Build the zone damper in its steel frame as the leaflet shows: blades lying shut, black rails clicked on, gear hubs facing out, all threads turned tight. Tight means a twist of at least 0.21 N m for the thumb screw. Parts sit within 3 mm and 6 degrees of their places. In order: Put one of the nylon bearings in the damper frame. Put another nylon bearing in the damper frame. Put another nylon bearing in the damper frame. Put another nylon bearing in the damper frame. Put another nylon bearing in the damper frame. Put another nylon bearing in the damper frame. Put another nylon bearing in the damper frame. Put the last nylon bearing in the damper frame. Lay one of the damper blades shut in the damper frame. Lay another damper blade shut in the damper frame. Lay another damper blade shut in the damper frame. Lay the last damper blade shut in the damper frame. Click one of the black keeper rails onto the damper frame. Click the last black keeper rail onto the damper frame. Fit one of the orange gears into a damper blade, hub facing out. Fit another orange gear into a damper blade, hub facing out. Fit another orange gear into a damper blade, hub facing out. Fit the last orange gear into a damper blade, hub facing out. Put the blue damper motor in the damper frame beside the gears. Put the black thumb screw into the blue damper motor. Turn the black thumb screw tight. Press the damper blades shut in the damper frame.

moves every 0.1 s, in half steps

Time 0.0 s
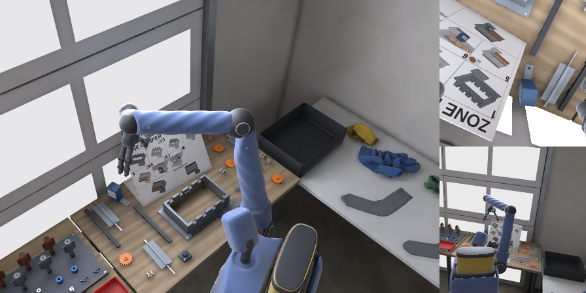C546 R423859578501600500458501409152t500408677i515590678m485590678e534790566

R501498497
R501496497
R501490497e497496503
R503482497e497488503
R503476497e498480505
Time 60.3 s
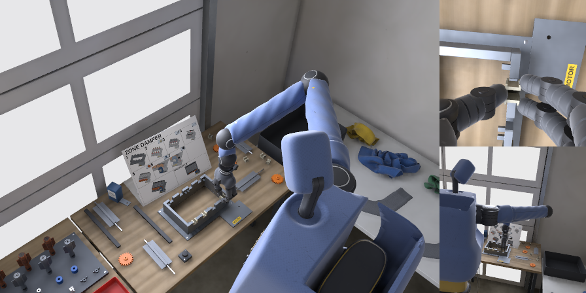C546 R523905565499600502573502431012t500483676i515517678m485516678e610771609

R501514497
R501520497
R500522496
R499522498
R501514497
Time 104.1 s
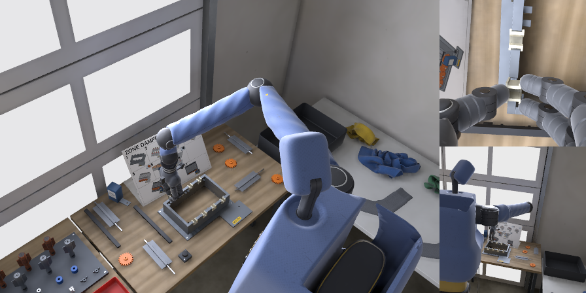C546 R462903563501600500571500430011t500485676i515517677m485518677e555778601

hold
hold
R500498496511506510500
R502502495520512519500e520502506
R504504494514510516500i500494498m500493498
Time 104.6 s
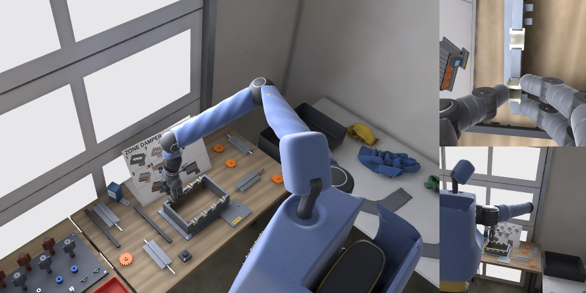C546 R463904563493599508567511427011t500485676i515518677m485518677e557778602

R503506497505504506500
R501514497
R498520496
R499522498
R501518497t500506498i500495499m500495498
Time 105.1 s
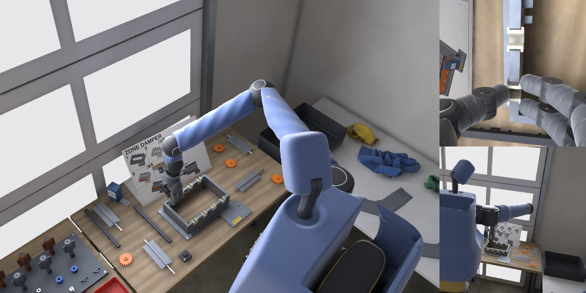C546 R462909563492599509566512426011t500485676i515517677m485518677e557780602

R501510497
hold
hold
R501496497t500505498i500496499m500496499
R501494497t500502500i500499500m500499500
R501492497t500499500i500501500m500501500
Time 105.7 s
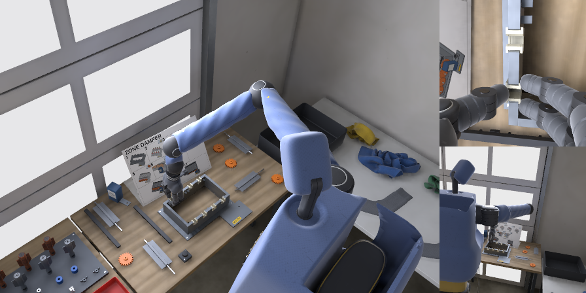C546 R462910563491599509566512426012t500484676i515518678m485518678e557781602

R500484496t500498500i500502500m500502500
R504462494t500497500i500503500m500503500
R507440490t500496500i500505500m500504500
R509434487t500489500i500509500m500509500
R510446484t500490500i500507500m500507500
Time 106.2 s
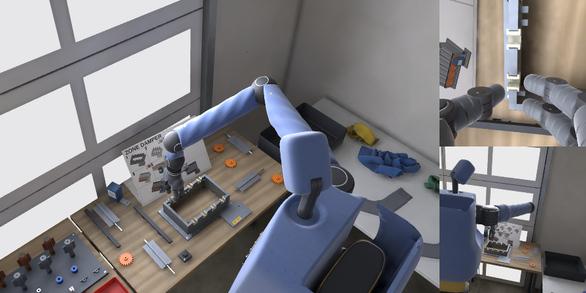C546 R464900562491599509566513426024t500478677i515524678m485524678e559776603

R507470490
Rt500497500i500502500
hold
hold
hold
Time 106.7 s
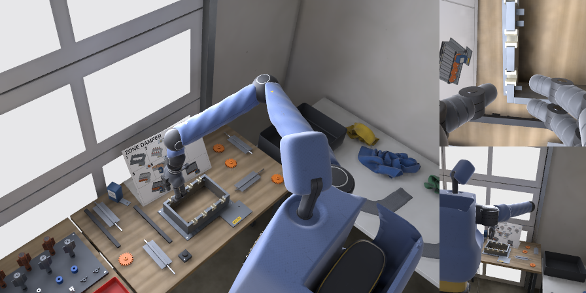C546 R464896561491599509566513426035t500470677i515528678m485528678e560774603

hold
R502496495
Re500498500
hold
hold
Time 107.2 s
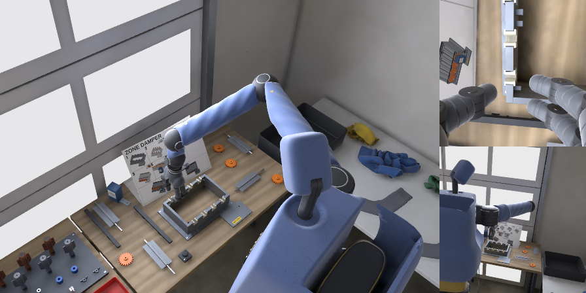C546 R465896560491599509566512426036t500470677i515528678m485528678e560774603

hold
Rt500499500i500501500
Rt500491503i500509503m500509503
Rt500474506i500529506m500525505
Rt500452503i500542503m500546503
Rt500450497i500550497m500547499
Ri500535494m500532496
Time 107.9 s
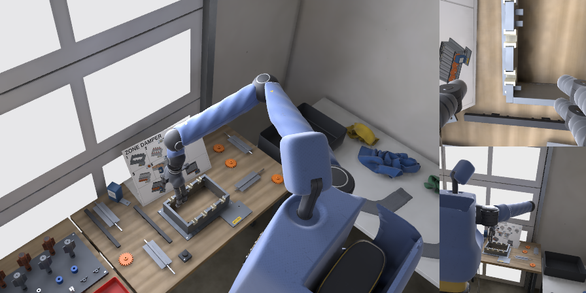C546 R465896561491599509566512426125t500424681i515571683m485572683e560774603

Rt500484495m500519495
Rt500494498
Rt500497499
R500498496500502500500t500503500i500496500m500497500
R498502481498512501500t500512500i500488500m500488500
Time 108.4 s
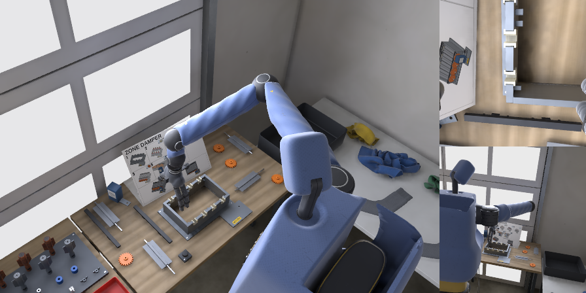C546 R465896561491599509566512426152t500408677i515590678m485590678e560774603

R496506467498522501500i500488500m500488500
R494508463498524501500t500510499i500489499m500490499
R493506466497520499500t500507500i500489500m500489500
R495506469496518500500t500507500i500488500m500489500
R496506467496520502500t500506500i500488500m500488500
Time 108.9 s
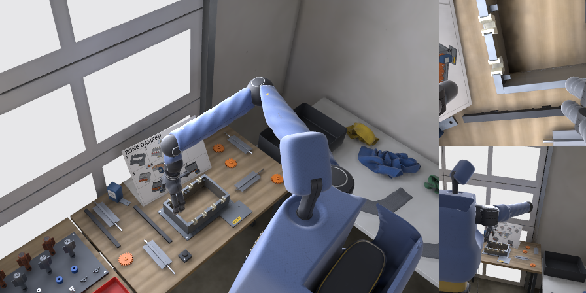C546 R463899553493599508551511415121t500425677i515568678m485569678e555777601

R495508465498522501500t500507500i500488500m500489500
R494508463497522499500t500507500i500488500m500488500e479512492
R493508466497522499500t500508499i500488500m500488500e479508492
R495506465498522501500t500509499i500488498m500488500e476494491
R494506463498522501500t500509499i500488492m500488494e472480491
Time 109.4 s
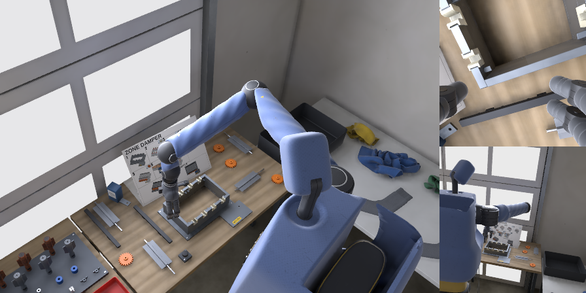C546 R462901545494600507533509406090t500437676i515550677m485551678e548779598

R493504466496522500500t500510500i500488487m500488488e476488491
R496506467496522500500t500510500i500487485m500487483e480510490
R494506468497522499500t500510499i500489490m500489488e483516492
R495508465498522501500t500512491i500490495m500490494e480516490
R493508466498522501500t500512486i500491499m500490499e482516491
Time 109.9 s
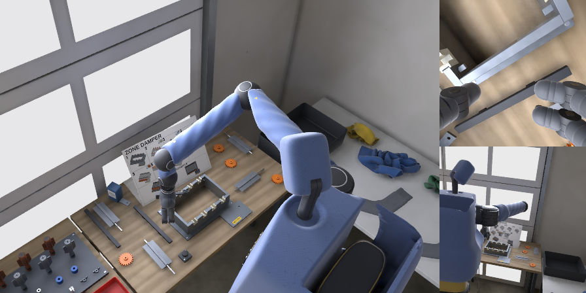C546 R460904536495600506513506401054t500454674i515530660m485531661e542779596

R494508463497522499500t500512485i500495500m500494500
R495506465497522499500t500510491i500496500m500496500
R495506465497524499500t500508496
R493506466498522501500t500506499e477500489
R495508465498522501500t500505500e469482486
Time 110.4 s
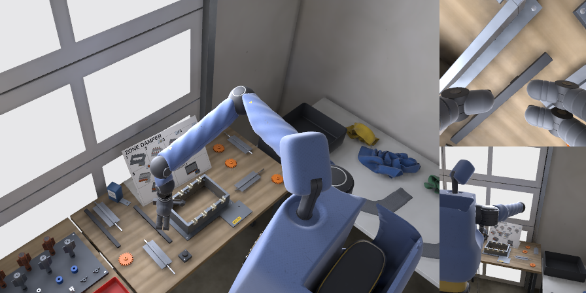C546 R459906528496600504492504400031t500470659i515523660m485524660e536782592

R495506465497522499500t500504500e471490485
R492506464497522499500t500503500e479508488
R493508466497522499500t500502500e484518490
R495508465497522499500
R495506465497522499500
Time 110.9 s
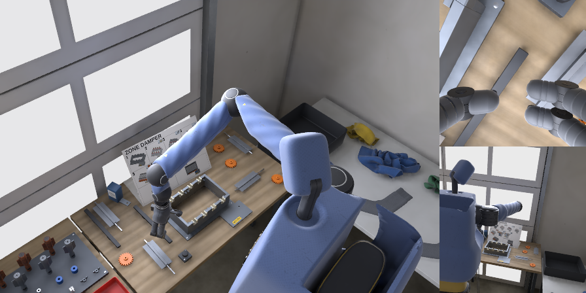C546 R457909520498600503473502404027t500474659i515523660m485524660e529783588

R495508465498524501500
R495508465498522501500
R495508465499522498500
R493506466499522498500e480514485
R492506464497524499500e475496483
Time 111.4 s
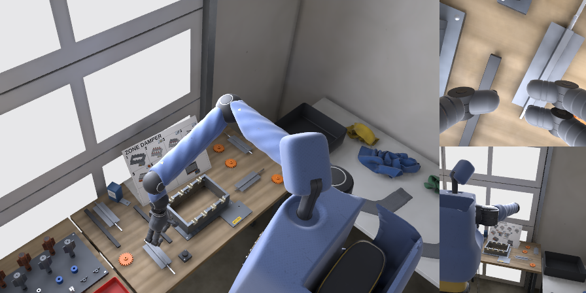C546 R456911511499600502453501412027t500475659i515523660m485524660e524787584

R493506466497522499500e469482481
R493506466500522500500e472490482
R496508467500520500500e480506485
R497510470497518499500
R496510473497518499500
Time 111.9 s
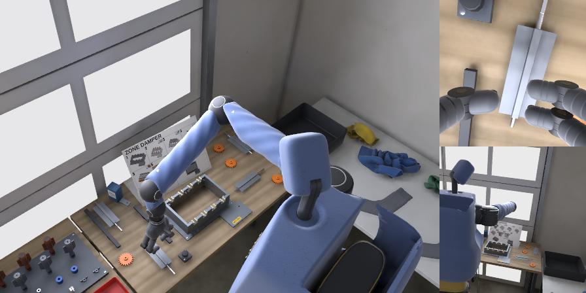C546 R454914503500600501437500422027t500475659i515523660m485524660e517786580

R497510475499516498500
R496508478500512500500
R498508481500510500500
R498508486500508500500
R499508487500506500500
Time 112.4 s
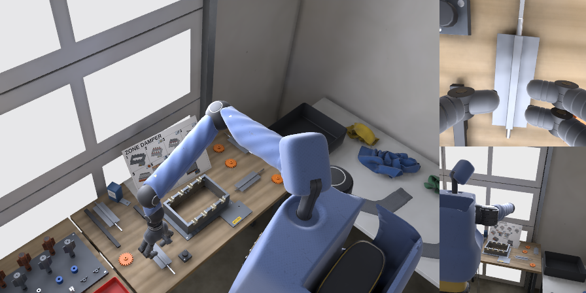C546 R453917498500600500429500430027t500475659i515523660m485524660e514791577

R498506492500504500500
R499506494500504500500
R500506496
hold
hold
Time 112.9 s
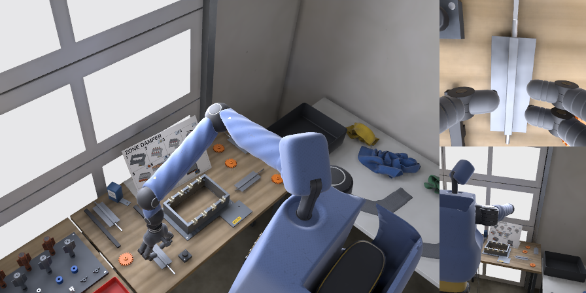C546 R453919498500600500427500432027t500475659i515523660m485524660e514792576

hold
R500516500t500505500i500495500m500495500
R501534502
R500542500i500495500m500494500
R500532500t500503500i500495500m500494500
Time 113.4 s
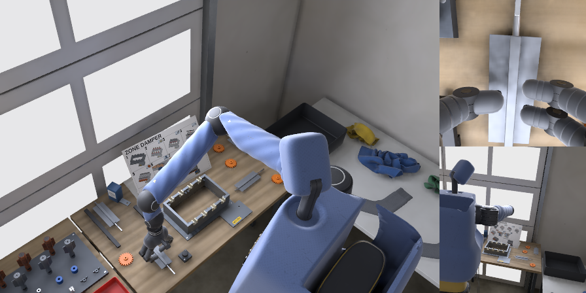C546 R453924498501600500427500432017t500479659i515519660m485519660e514796576

R501518497t500503500i500495500m500495500e505510502
Rt500503500i500495500m500494500e500500500
R500498496501500502500t500504500i500495500m500494500
R501498497t500504500i500495500m500494500
Rt500504500i500495500m500498500
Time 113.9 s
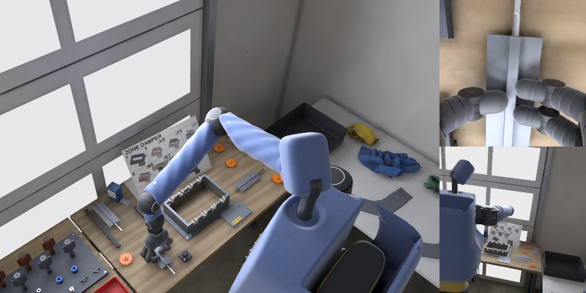C546 R453927498500600500427500432005t500484659i515511661m485511661e514797575

Rt500500499i500499499m500499499
R499498498t500503498i500498498m500497498
R499496498t500503497
Rt500504497i500497498m500496498
R501494497t500505497i500496498m500495498
hold
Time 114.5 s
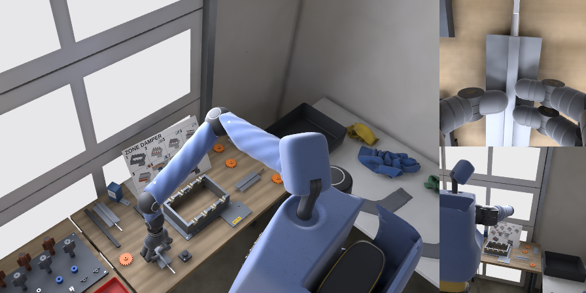C546 R453927498500600500427500432005t500484659i515511660m485511661e514797575

R502490499t500506497
R505474506
R510454517500498500500t500507496i500495498m500494497
R520440539
R531434558t500508495i500494497m500493496
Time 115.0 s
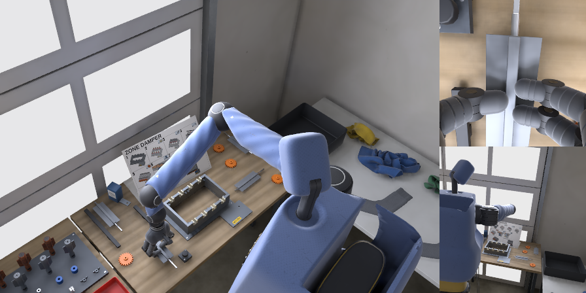C546 R455919503500600500428500431005t500484659i515511660m485511661e518792580

R538432573e564444552
R541432580501498497500e568438552
R543440584e574446550
R547454586501498497500
R547472593501498497500
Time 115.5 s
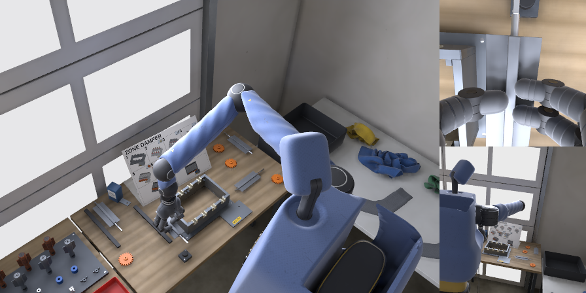C546 R466904524500600500428500430004t500484659i515511660m485511661e538778594

R550488594501498497500
R546498591501498497500e582488535
R541506580e570488527
R529512553e544502515
R516516526502500499500
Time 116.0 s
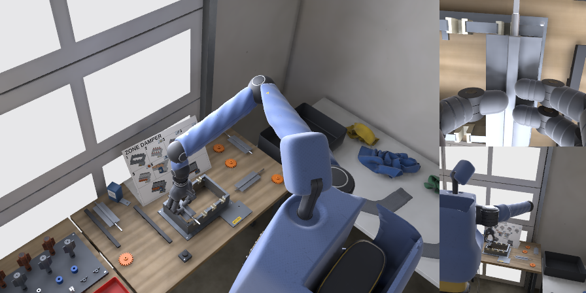C546 R477904546501600500429501429004t500484659i515511660m485511661e556775602

R506510508
hold
R499496498502500499500
hold
R501496497503500501500
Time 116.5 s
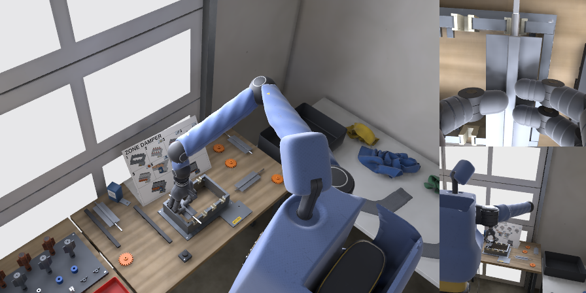C546 R478906547502600501429502429004t500484659i515511660m485511661e557776602

R501500497505500506500
R498502496510500511500
R500506496508500507500
R500506496
R502504495
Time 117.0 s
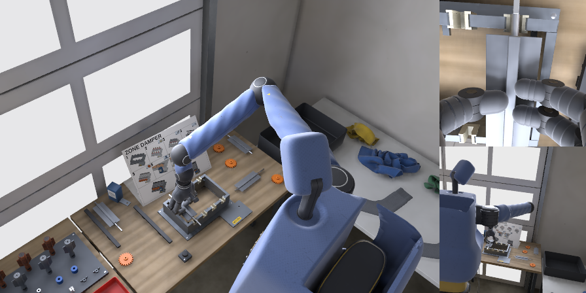C546 R478907547497600506429502429004t500484659i515511660m485511661e558777602

R503502492
R502506495
R501512497497500497500
R499516498493500494500
R499518498493500494500
